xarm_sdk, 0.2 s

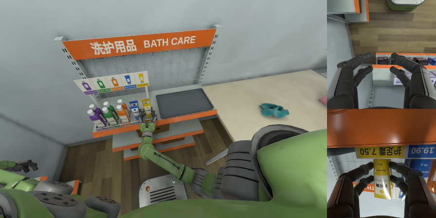R 533 -2 65, 99 -16 -5, 16 99 1, 31, tips 18 -24 146, 18 23 146, -18 26 146, -18 -26 146. L 285 596 76, 0 0 -100, -100 0 0, 42, tips 19 29 146, 18 -29 147, -18 -29 146, -18 29 147. Base. Camera 103 -13 672, 58 -13 -80, -21 -98 0
right.set_servo_cartesian([533.4, -2.3, 65.2, 164.0, 87.1, 154.6])
right.set_gripper_position(206)
right.move_thumb(18.2, -23.6, 146.0)
right.move_index(18.4, 22.9, 146.1)
right.move_middle(-18.4, 26.1, 145.8)
right.move_ring(-18.4, -25.6, 146.0)
left.set_servo_cartesian([285.2, 596.2, 75.8, -179.8, -0.2, -90.3])
left.set_gripper_position(286)
left.move_thumb(18.9, 29.0, 146.4)
left.move_index(18.4, -29.5, 146.7)
left.move_middle(-18.4, -28.9, 146.5)
left.move_ring(-18.4, 29.2, 146.6)
base.move(0.0, 0.0, 0.0)

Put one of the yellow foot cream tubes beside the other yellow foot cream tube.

right.set_servo_cartesian([533.2, -2.2, 62.5, 166.6, 87.0, 157.2])
right.set_gripper_position(200)
right.move_thumb(18.2, -24.6, 146.0)
right.move_index(18.4, 24.0, 146.1)
right.move_middle(-18.4, 27.1, 145.9)
right.move_ring(-18.4, -26.6, 146.0)
left.set_servo_cartesian([285.5, 596.2, 75.6, -179.8, -0.2, -90.3])
left.move_thumb(18.9, 28.8, 146.4)
left.move_index(18.4, -30.1, 146.7)
left.move_middle(-18.4, -28.7, 146.4)
left.move_ring(-18.4, 29.1, 146.5)
base.move(0.0, -0.2, 0.0)
